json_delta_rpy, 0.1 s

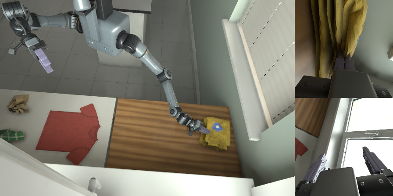R 575 121 1416, 33 82 -47, 17 44 88, 93. L 213 957 831, -10 95 -29, -3 29 96, 5. Base. Camera 904 759 2093, -49 -21 -84, -46 89 5

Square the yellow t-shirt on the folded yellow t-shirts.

{"left": {"position": {"x": 0.1, "y": -1.2, "z": 0.0}, "grip": 0.00}}
